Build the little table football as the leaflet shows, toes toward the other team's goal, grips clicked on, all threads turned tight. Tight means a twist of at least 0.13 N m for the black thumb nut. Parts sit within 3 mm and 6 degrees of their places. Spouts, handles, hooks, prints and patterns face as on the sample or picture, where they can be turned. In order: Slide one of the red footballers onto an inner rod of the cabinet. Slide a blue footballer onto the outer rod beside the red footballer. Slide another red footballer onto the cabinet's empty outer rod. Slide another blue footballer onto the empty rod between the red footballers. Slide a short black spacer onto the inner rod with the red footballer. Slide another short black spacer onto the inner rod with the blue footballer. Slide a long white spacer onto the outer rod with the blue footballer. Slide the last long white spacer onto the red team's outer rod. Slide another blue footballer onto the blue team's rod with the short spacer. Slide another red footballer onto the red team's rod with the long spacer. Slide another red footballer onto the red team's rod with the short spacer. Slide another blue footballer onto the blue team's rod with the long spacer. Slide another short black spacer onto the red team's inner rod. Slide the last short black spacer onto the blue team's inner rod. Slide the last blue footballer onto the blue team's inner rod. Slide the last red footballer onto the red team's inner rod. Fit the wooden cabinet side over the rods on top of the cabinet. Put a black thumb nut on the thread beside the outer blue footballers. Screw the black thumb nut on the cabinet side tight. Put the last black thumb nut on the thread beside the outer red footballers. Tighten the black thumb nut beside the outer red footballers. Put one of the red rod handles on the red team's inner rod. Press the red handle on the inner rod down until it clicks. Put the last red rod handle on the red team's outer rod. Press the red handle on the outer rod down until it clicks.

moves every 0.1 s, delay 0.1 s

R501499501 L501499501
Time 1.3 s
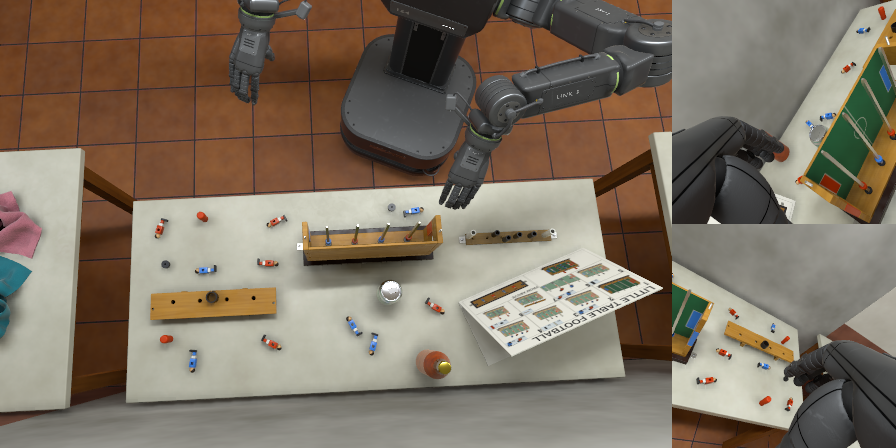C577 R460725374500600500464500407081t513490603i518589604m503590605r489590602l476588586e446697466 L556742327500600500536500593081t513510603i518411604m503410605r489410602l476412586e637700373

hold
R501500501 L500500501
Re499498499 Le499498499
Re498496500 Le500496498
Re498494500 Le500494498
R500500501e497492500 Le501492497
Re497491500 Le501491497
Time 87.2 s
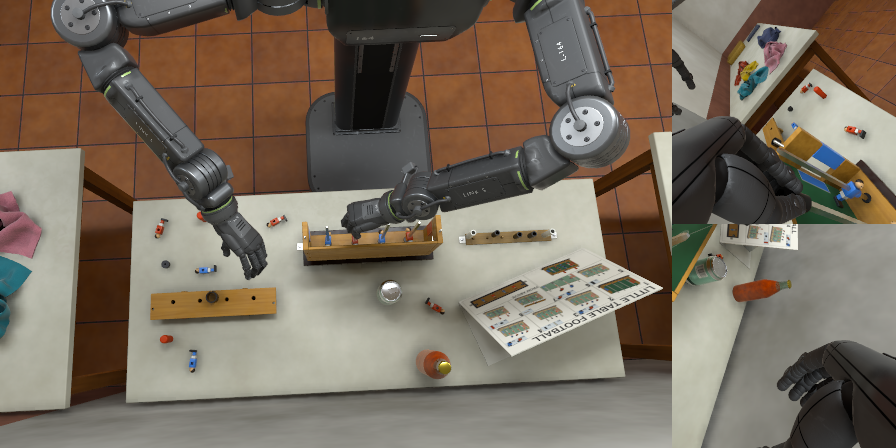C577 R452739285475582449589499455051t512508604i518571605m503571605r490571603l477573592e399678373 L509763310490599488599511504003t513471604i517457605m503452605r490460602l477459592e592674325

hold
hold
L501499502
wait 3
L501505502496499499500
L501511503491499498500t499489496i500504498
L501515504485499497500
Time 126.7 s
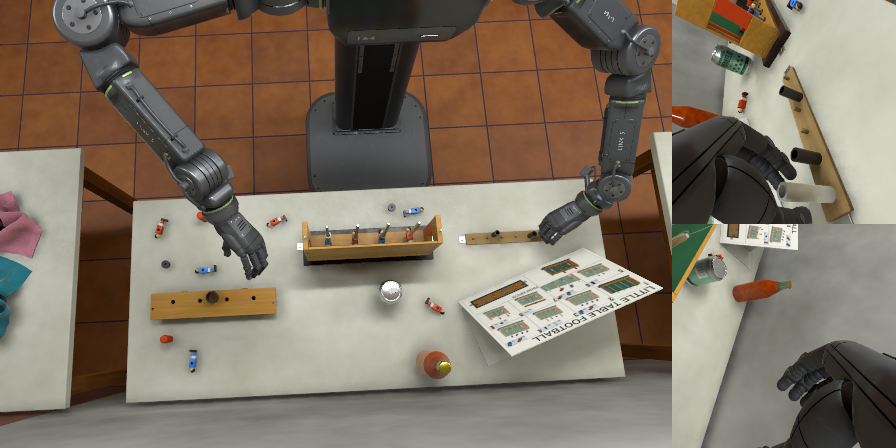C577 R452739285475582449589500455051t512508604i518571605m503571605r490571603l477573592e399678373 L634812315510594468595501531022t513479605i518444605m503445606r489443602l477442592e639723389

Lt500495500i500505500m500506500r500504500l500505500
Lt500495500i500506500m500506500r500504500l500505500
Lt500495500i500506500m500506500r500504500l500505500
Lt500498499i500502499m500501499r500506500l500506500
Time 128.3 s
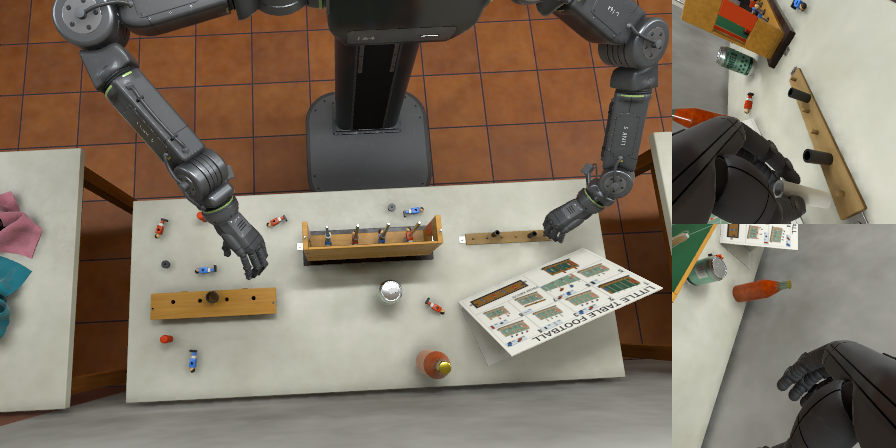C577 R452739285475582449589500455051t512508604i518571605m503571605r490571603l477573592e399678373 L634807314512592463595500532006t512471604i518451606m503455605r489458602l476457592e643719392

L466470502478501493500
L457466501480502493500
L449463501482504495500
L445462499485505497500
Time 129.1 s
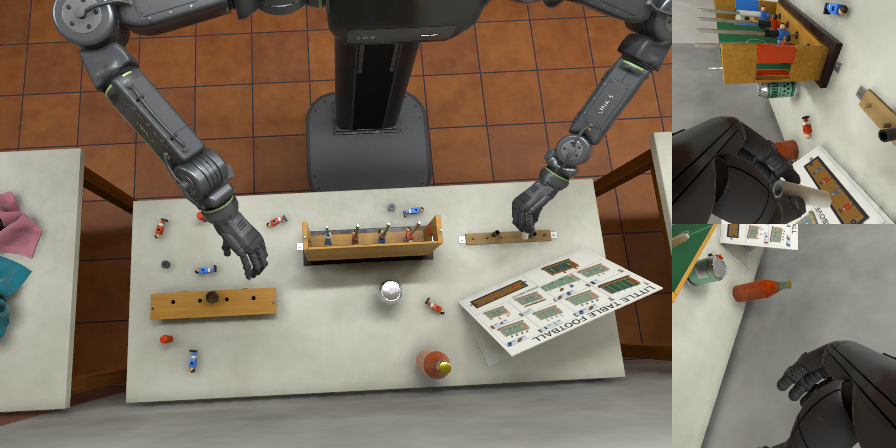C577 R452739285474582449589500455051t512508604i518571605m503571605r490571603l477573592e399678373 L604783313517569430597500525006t512471604i518451606m503455605r489458602l476457592e651704395

L444463499500506501500
L444463499502506502500
L443463499505507502500
L443464498507507503500
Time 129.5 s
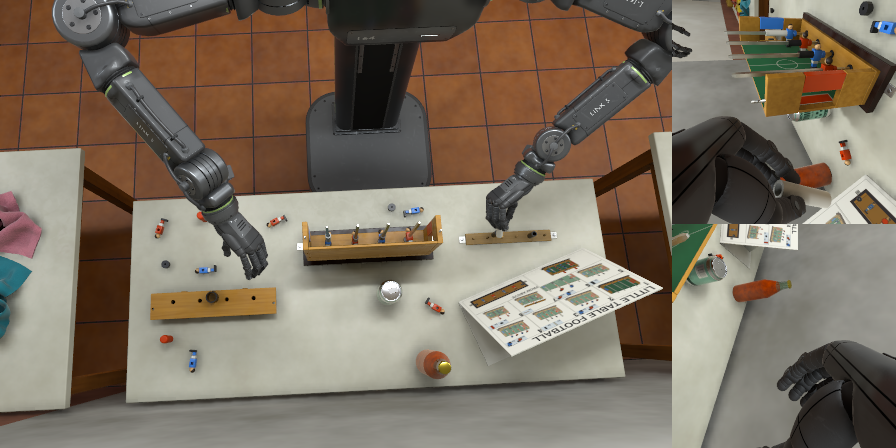C577 R452739285474582449589500455051t512508604i518571605m503571605r490571603l477573592e399678373 L585771312512569429598502519005t512471604i518451606m503455605r489458602l476457592e651699385

L442464498509508503500
L442465497511508504500
L441465497514508504500e481483445
L443468497517507504500t502489497e476477441
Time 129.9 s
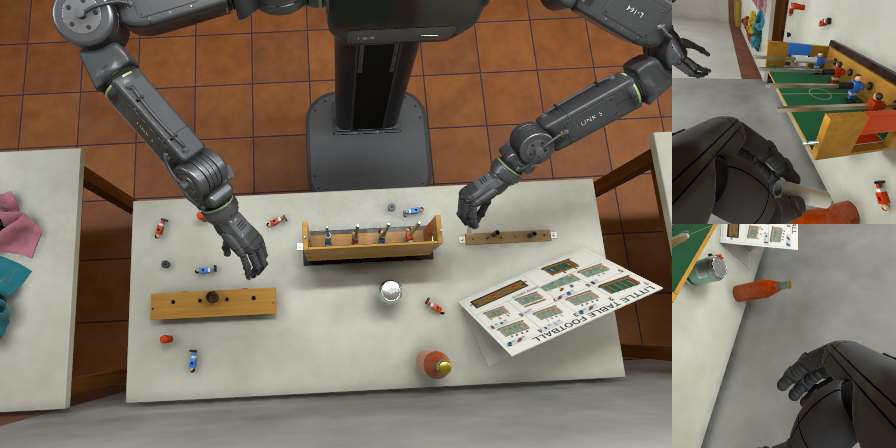C577 R452739285474582449589500455051t512508604i518571605m503571605r490571603l477573592e399678373 L565759311504576436599504511005t512471604i518451606m503455605r489458602l476457592e647696370

L447472497520507504500e472473442
L455480497522506504500e471470448
L464488497523506505500e469467454
L475496497521504504500
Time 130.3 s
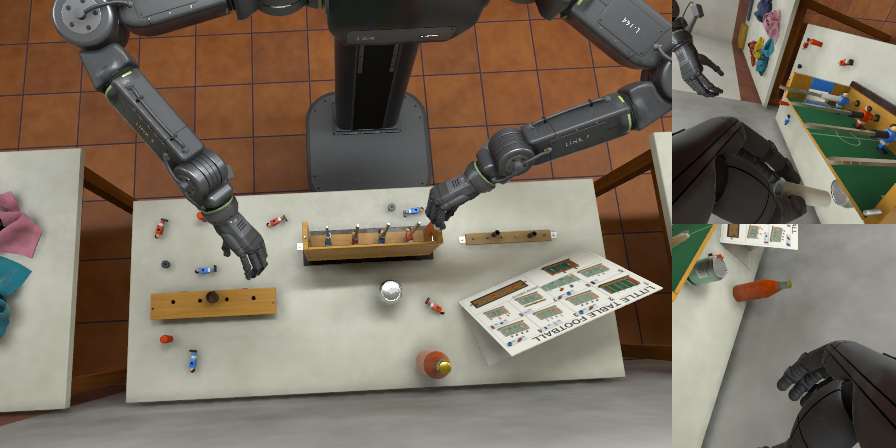C577 R452739285475582449589500455051t512508604i518571605m503571605r490571603l477573592e399678373 L550752310497587451600506505006t513471604i518451605m503455605r489458602l476457592e640689356

L486501498517502504500
L494503499512501503500
hold
hold
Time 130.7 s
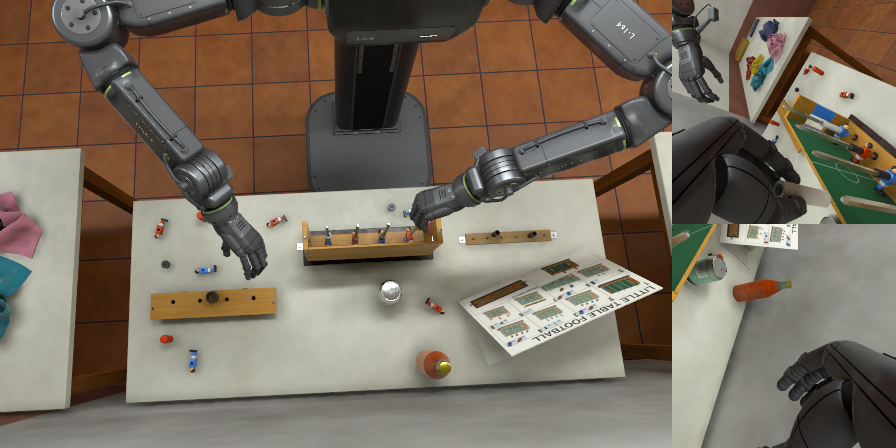C577 R452739285475582449589499455051t512508604i518571605m503571605r490571603l477573592e399678373 L543752309492596472599510503006t513471604i518451605m503455605r489458602l476457592e632680345

hold
hold
hold
L501501501500500499500
L501503502501500498500
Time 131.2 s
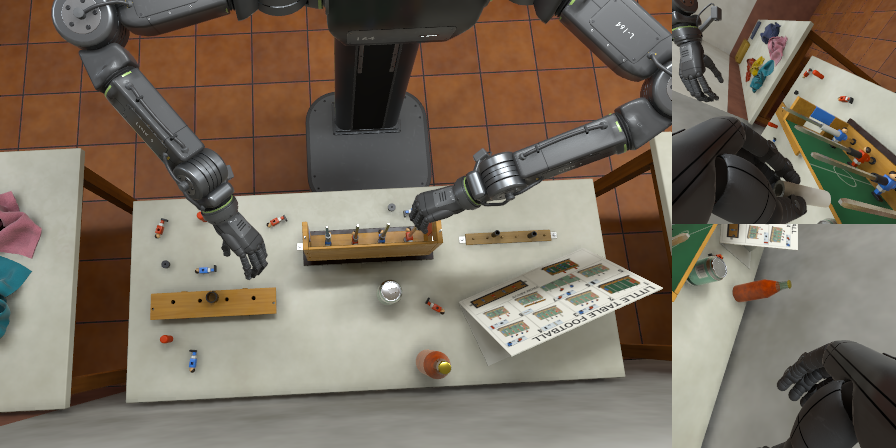C577 R452739285475582449589499455051t512508604i518571605m503571605r490571603l477573592e399678373 L543752309491596473599510503006t513471604i518451605m503455605r489458602l476457592e632680345

L500505503502500496500
L500506503503500496500
L500507503503500496500
L500506502502500497500
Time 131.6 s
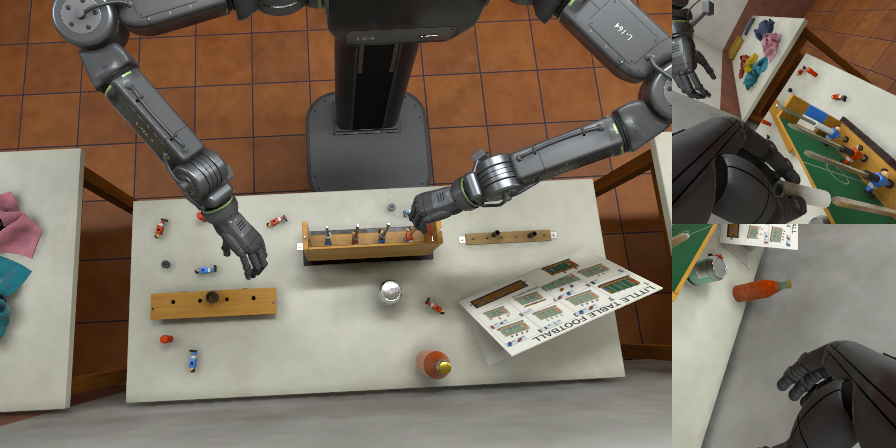C577 R452739285475582449589499455051t512508604i518571605m503571605r490571603l477573592e399678373 L543754310495597476600506503006t513471604i518451605m503455605r489458602l476457592e630680344

L500506502i499510496m501503499
L500505502
L500505502
L501505501
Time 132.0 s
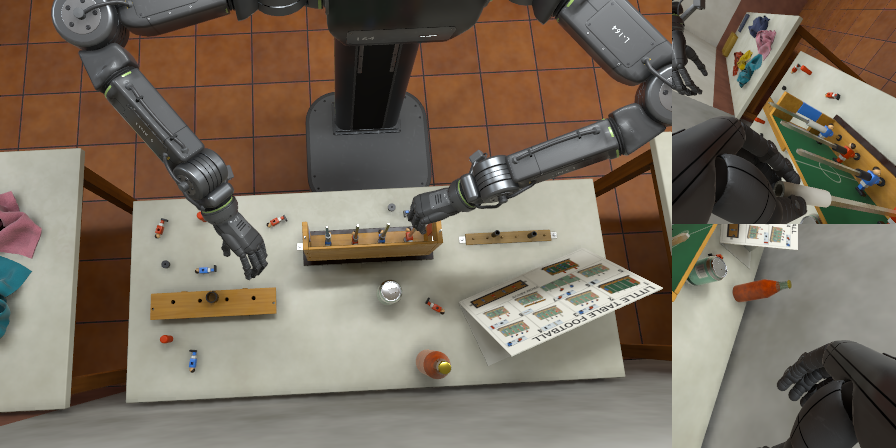C577 R452739285475582449589499455051t512508604i518571605m503571605r490571603l477573592e399678373 L543756310497597477600504503006t513472604i518451605m503455605r489458602l476457592e629680343

L501505501
L501505501
L500505501
hold
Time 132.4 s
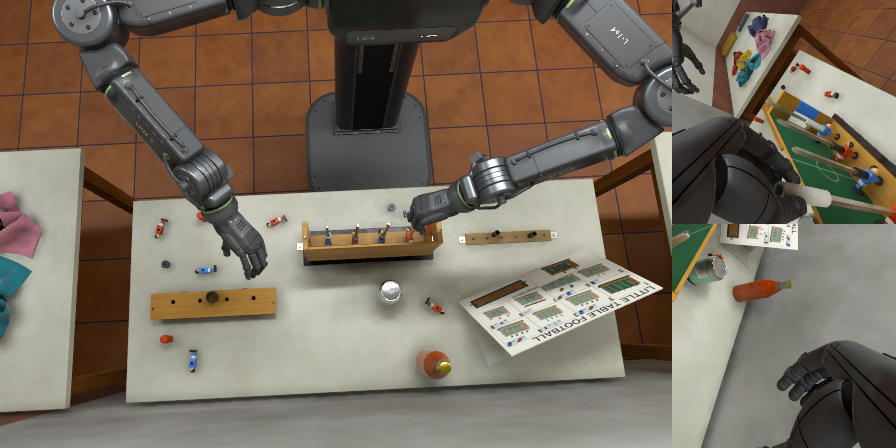C577 R452739285475582449589499455051t512508604i518571605m503571605r490571603l477573592e399678373 L543758310497597477600504503006t513472604i518452605m503455605r489458602l476457592e629682343

hold
hold
L501510502497500499500
L501520503493500499500
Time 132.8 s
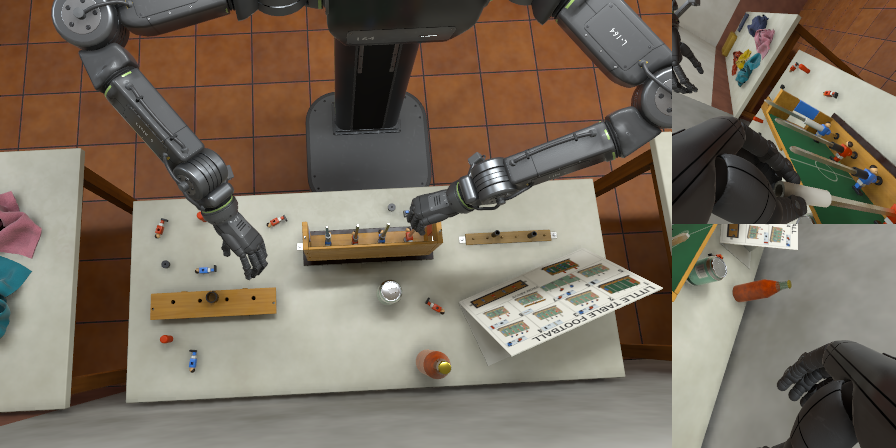C577 R452739285475582449589499455051t512508604i518571605m503571605r490571603l477573592e399678373 L543759310497597476600504503006t513472604i518452605m503455605r489458602l476457592e629683343

L500525504487499499500t502489496i499509497
L500523504481499498500t502490497i499508497m500502499
L500520504477499498500
L501519504475498498500
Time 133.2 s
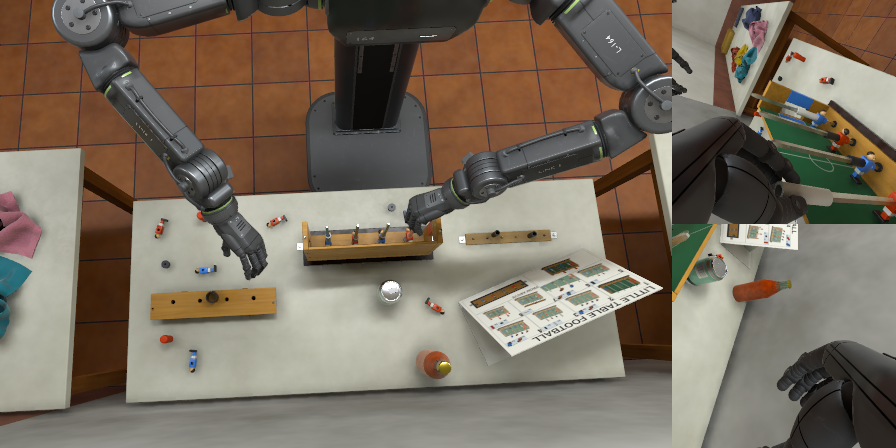C577 R452739285475582449589499455051t512508604i518571605m503571605r490571603l477573592e399678373 L543766311499593463600502503006t513472604i518451605m503455605r489458602l476457592e630692346

L501518504474498498500
L501519504474498498500t501491497
L501519504474499498500
L501521503475499497500t500491497
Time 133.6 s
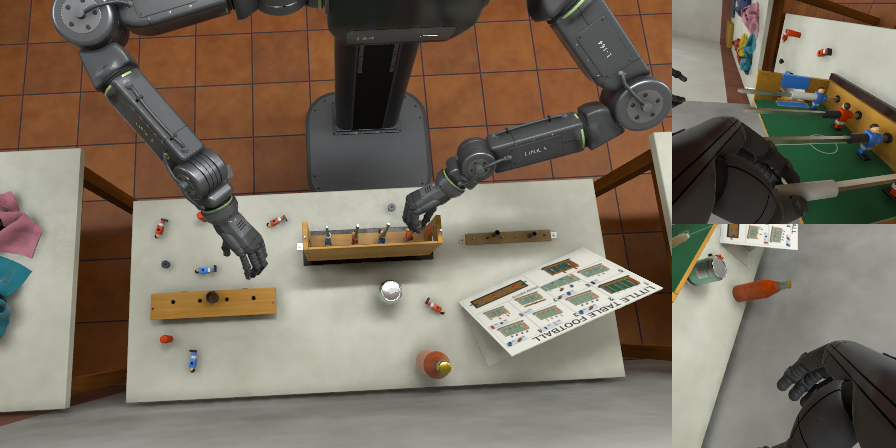C577 R452739285475582449589499455051t512508604i518571605m503571605r490571603l477573592e399678373 L543773311502576436600501505007t514472604i518451605m503454605r489458602l476457592e632713358

L501531503482499498500i499508497m501504498
L501541502489500499500e488533520
L501547501495500499500e486529515
L501546501e485525512
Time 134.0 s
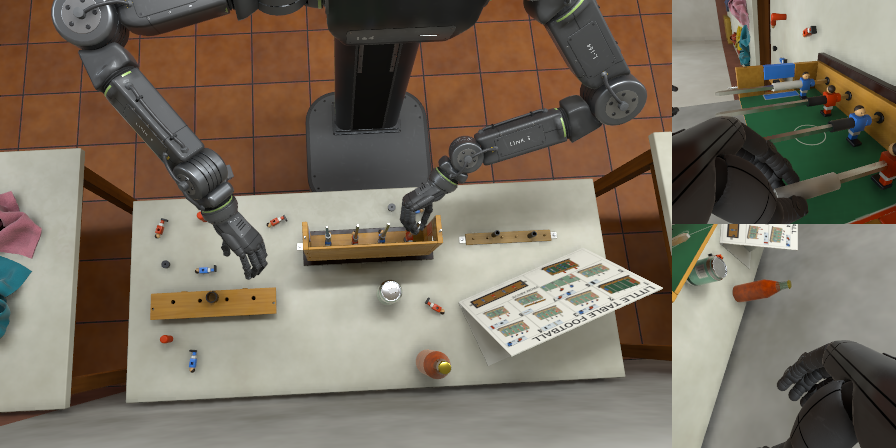C577 R452739285475582449589499455051t512508604i518571605m503571605r490571603l477573592e399678373 L543784311504565424600500505007t513472604i517451605m504454606r489458602l476457592e629724365

L501536502e488519509
L501524502
L501512502
L501505501
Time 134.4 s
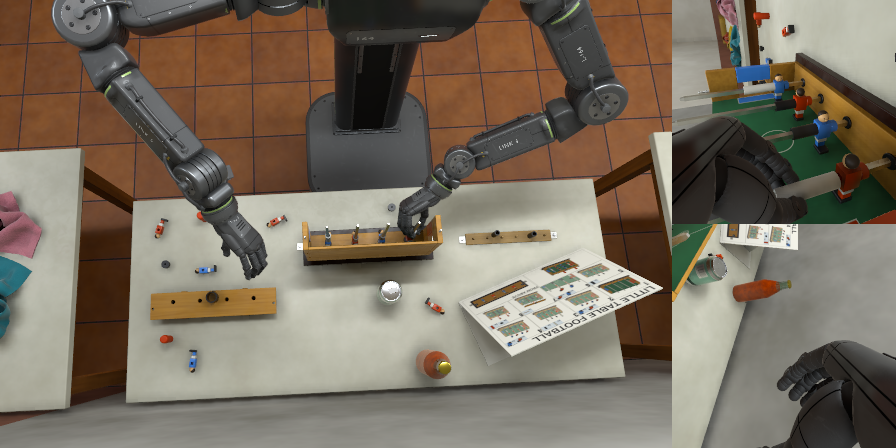C577 R452740285475582449589499455051t512508604i518571605m503571605r490571603l477573592e399678373 L543793311504564424600500505007t513472604i517451605m504454606r489458602l476457592e626729368

hold
hold
R503501505504500498500t500504500i499496500m501497500r500498500l500497500 L501500501501500500500t500493498i500506498m500503498
R505505510508500496500i499498500m501499500r500496500l500496500 L501500501502500500500t500498499i500502499m500501499
R511513521513500493500t500508500i500496500m500498500 Lt500501500i500499500m500499500r500499500l500499500
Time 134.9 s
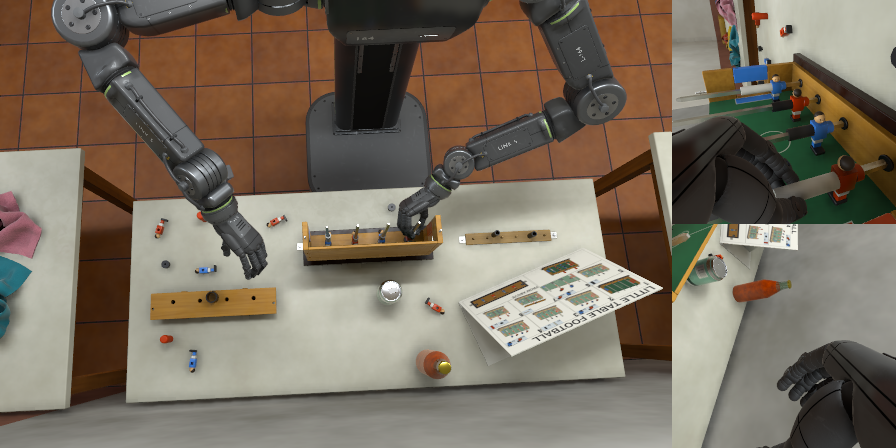C577 R452740286475583450589499455049t512508604i518570605m503570605r490571603l477572592e399678373 L543794311504565424600500505007t513472604i517451605m504453606r489458602l476457592e626730368

R518521533517500491500t500501500i500499500m499500500 L501499502t500501500i500499500m500499500r500498500l500498500
R524528543519502490500t500504500i500497500m500498500 L501496506t500502500i500498500m500498500r500497500l500497500
R528532547519504490500t500498500i500499500m500498500 L500491513498500500500t500503500i500498500m500498500r500497500l500497500
R531534549519506490500t500499500 L500485521t501505500i500495500m500494499r500493500l500493500
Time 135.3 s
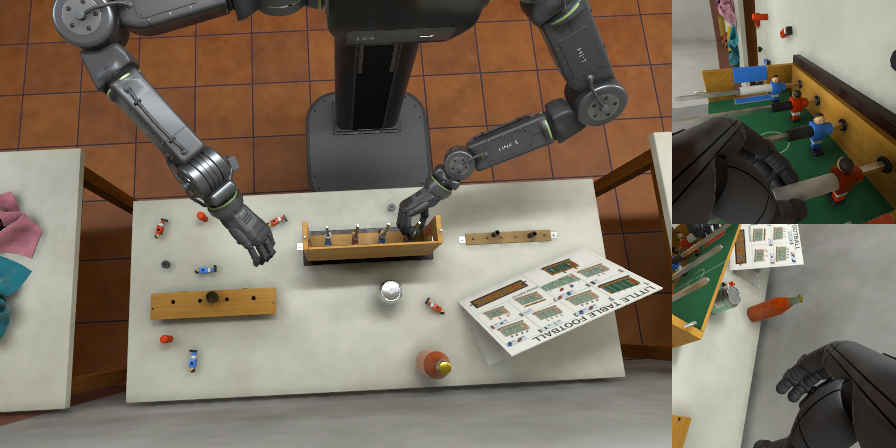C577 R458747297484593467589499454041t513514604i518566605m503568605r490567603l477569592e399679373 L543794312504566425600499505012t512474604i517449605m504450606r489456602l476455592e627729368

R533535548518508490500 L500479528t500510500i500490500m500486499r499482501l500484500
R535535547517509489500 L504472533502500502500t500514500i500485500m500484499r500480500l500480500
R536535546516510489500 L511466532505500504500t500514500i500485500m500484500r501481500l499482500
R537535545515510489500 L525460522511499505500t500509500m500491500r501489499l501488500
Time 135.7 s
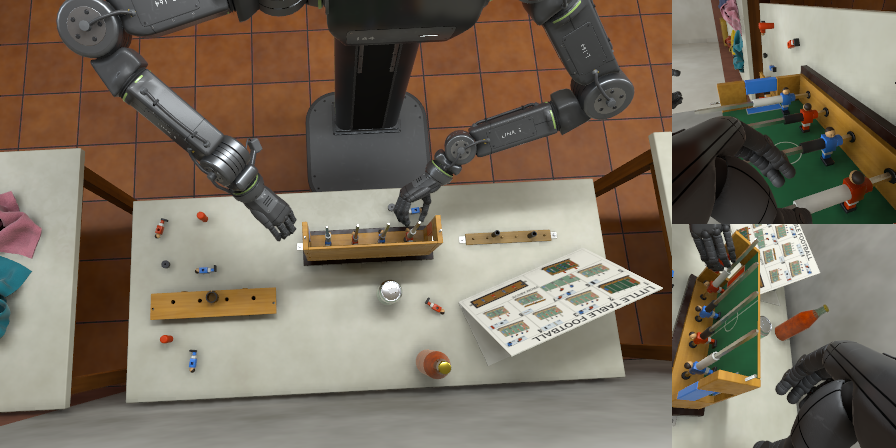C577 R468759313493599488584499446042t512512604i518566605m503567605r490567603l477569592e400682370 L543787321504566425600500505037t512486604i517436605m504436605r489437603l476437592e632726372

R539536544515510489500 L539456508516497505500t500504500l501493500
R541536541514511489500 L549456494518495505500
R544536539513512489500 L554458485518495504500
R546535537512514489500 L555460479516494504500
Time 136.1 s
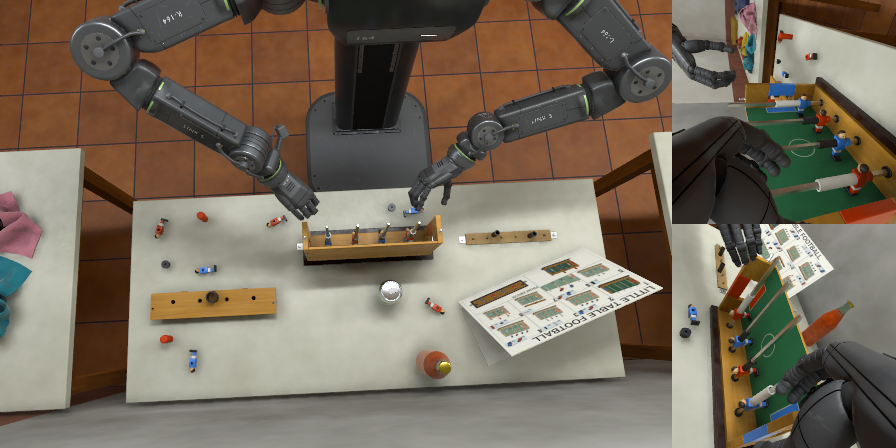C577 R480770326503600503578500437042t512512604i518566605m503567605r490567603l477569592e402688366 L553775324502576435600504508050t512492604i517429605m504429605r490429602l477427592e641713373

R547535535511515489500 L555461475515494503500
R549535531510516489500 L555462472513494503500e517438507
R552534527508516489500 L555463470512494503500
R555533522505517492500 L556463468511493502500
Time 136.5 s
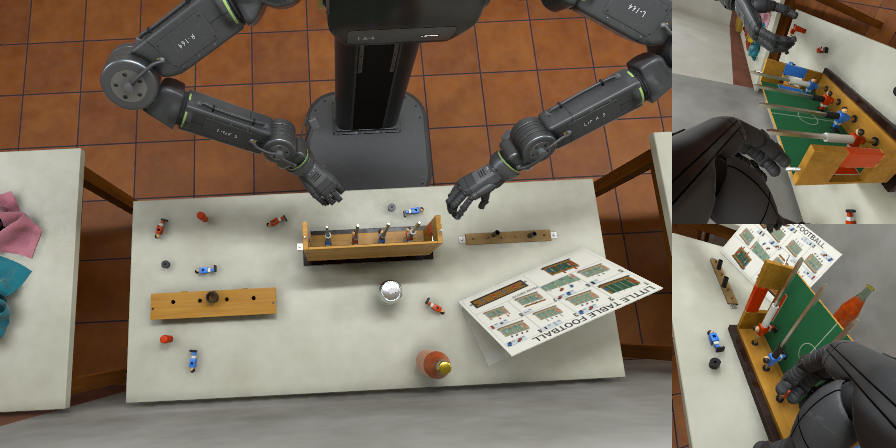C577 R498783339518597515565500424042t512512604i518566605m503567605r490567603l477569592e410708361 L573762317503587451599505515050t512492604i517429605m504429605r490429602l477427592e651688376

R558532516503519494500 L556464466510493502500e506467513
R561530509501520498500 L556464466509494501500
R562527501499520501500e559560497 L554464466508494501500
R563524492498520503500e567553495 L553465466507495500500
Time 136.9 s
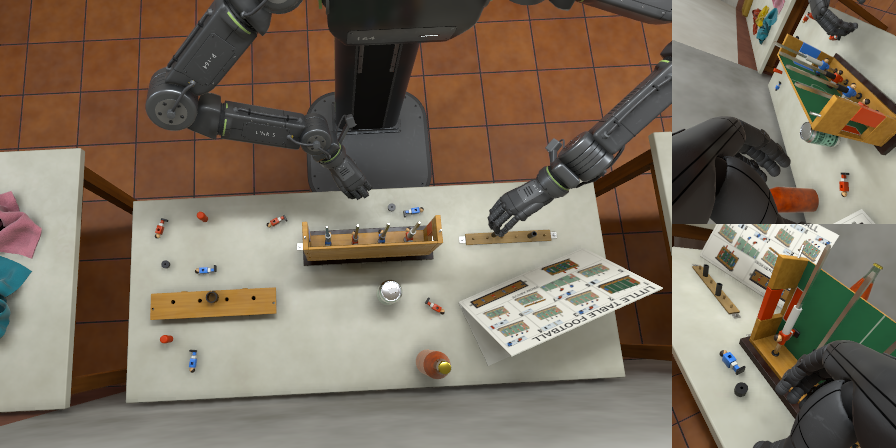C577 R517794343527595515548500412042t512512604i518566605m503567605r490567603l477569592e426729361 L592751306505592462597504523050t512492604i517429605m504429605r490429602l477427592e653679381

R562522483498520505500e572545493 L551467467506494499500
R560521474498521506500e576537493 L542473473504495498500
R555520470498519508500e576529493 L530480480501495496500
R543519473497515508500e565519494 L517488489
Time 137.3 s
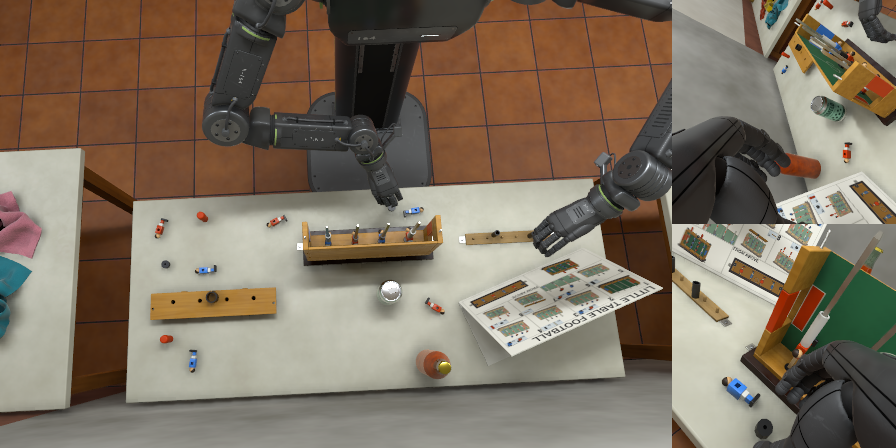C577 R538802337525597507526501404042t512512604i518566605m503567605r490567603l477569592e450742359 L608741296508595468596502529050t512492604i517429605m504429605r490429602l477427592e652677380

R529518479498510508500
R515513488
R506506494499502503500
hold
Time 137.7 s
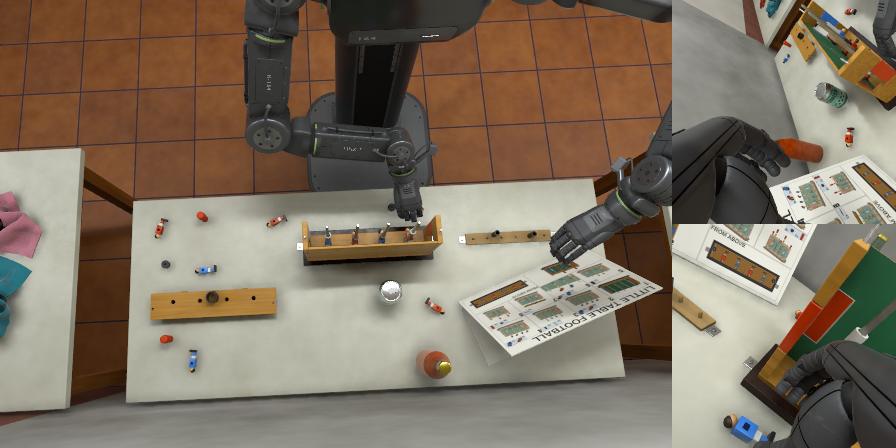C577 R548808331518598503515501401042t512512604i518566605m503567605r490567603l477569592e462745358 L612739294511594468595500531050t512492604i517429605m504429605r490429602l477427592e652677380

hold
hold
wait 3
R498500500 L498499501
hold
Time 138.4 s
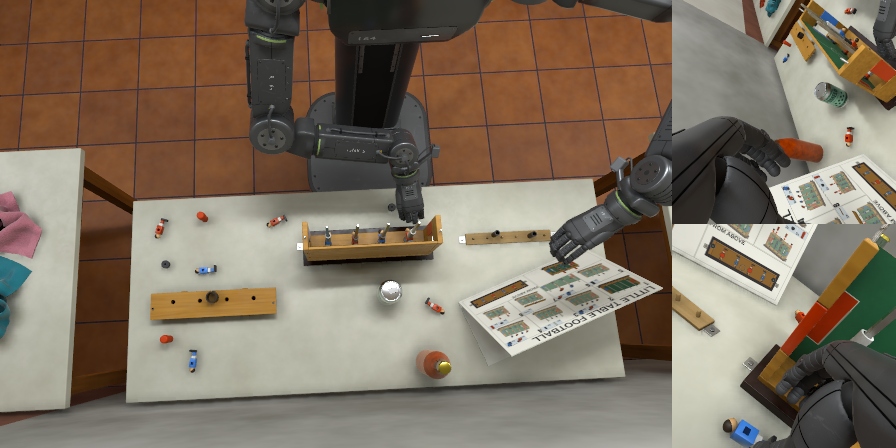C577 R548808330517599503515500401042t512512604i518566605m503567605r490567603l477569592e463745358 L611739294511594468595500531050t512492604i517429605m504429605r490429602l477427592e652677380

R498500500
hold
hold
R501509501t500505500i500495500m500495500r500495500l500495500
R502519502
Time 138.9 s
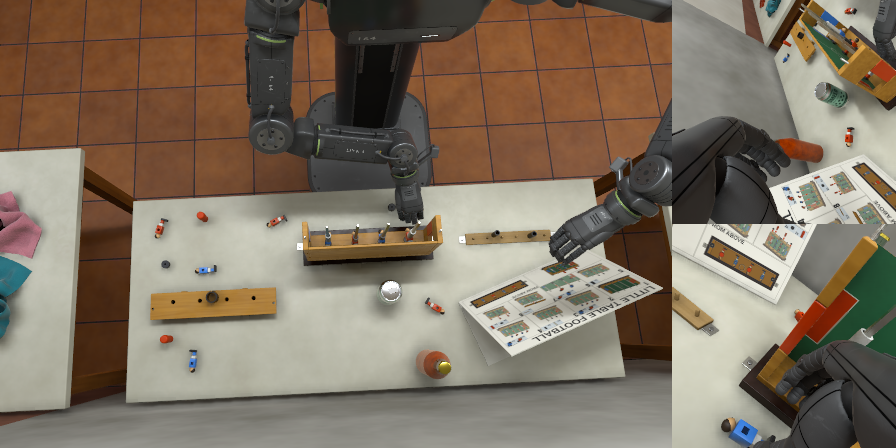C577 R547808330517599503515500401040t512513604i518565605m503566605r490566603l477568592e463745358 L611739294511594468595500531050t512492604i517429605m504429605r490429602l477427592e652677380

R504528502m500495500r500494499l500495500
R504530502t500504500i500496500m500495500r500494499l500495500
R504527502t500504500i500496500m500495500r500495500l500495500
R503521502t500504500i500496500m500495500r500496500l500495500
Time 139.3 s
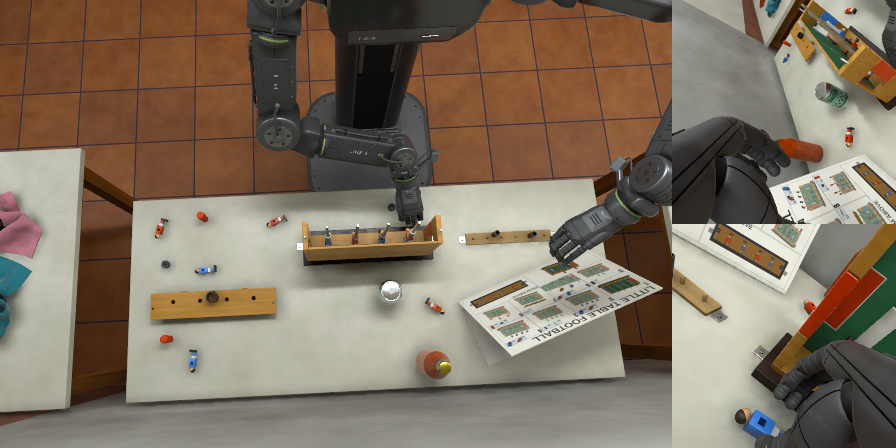C577 R549817330517599503515500401029t513518604i518560605m503560605r490559602l477562592e466747360 L611739294511594468595500531050t512492604i517429605m504429605r490429602l477427592e652677380

R501513501t500504500i500496500m500495500r500496500l500495500
Rt500504500i500496500m500495500r500495500l500495500e504499499
Rt500504500i500496500m500495500r500495500l500495500
Rt500504500i500496500m500495500r500495500l500495500
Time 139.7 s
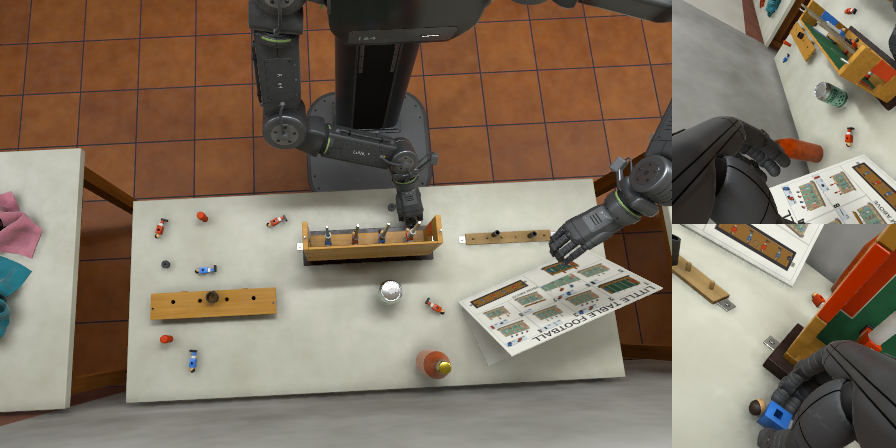C577 R549821331517599503515500401019t513523605i518555605m503554605r490554602l477556592e469748362 L611739294511594468595500531050t512492604i517429605m504429605r490429602l477427592e652676380

Rt500504500i500496500m500495500r500495500l500495500
Rt500505500i500496500m500495500r500495500l500495500
Rt500503500i500496500m500495500r500495500l500495500
Ri500499500m500499500
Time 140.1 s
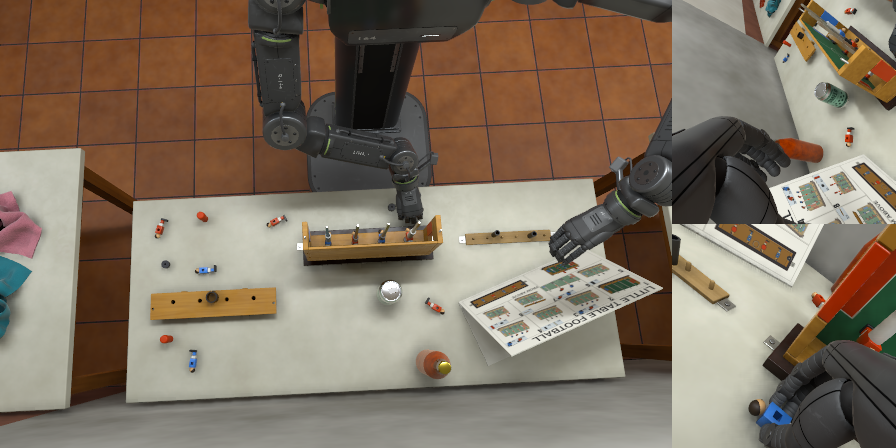C577 R549821331517599503515500401012t513526605i518551606m503549606r490547602l477549592e469748361 L611739294511594468595500531050t512492604i517429605m504429605r490429602l477427592e652676380

Rt501510497i500497499m500498499
Rt501517494i500493497m500497497l500499500
Rt502521492i499490496m501495497
Rt501519493m501494497
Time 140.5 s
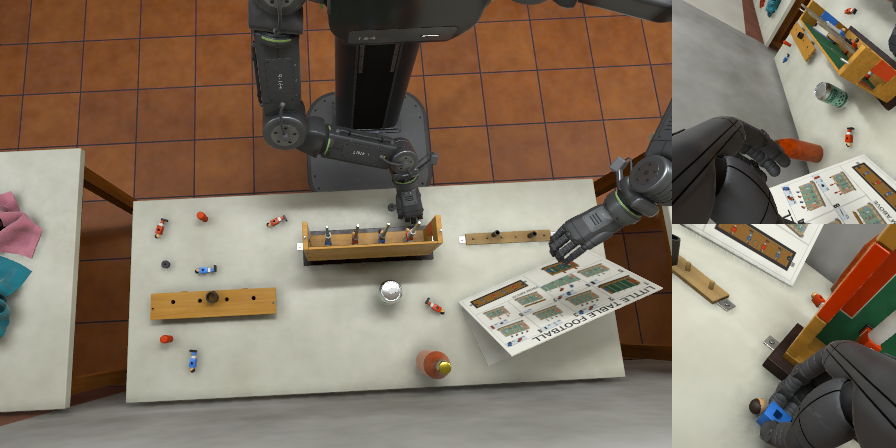C577 R549821331517599503515500401010t513528604i518551605m503549605r490545602l477547592e469748361 L611739294511594468595500531050t512492604i517429605m504429605r490429602l477427592e652676380

Ri499488496m501492497r500498500l500498500
hold
R500496501
R500491501
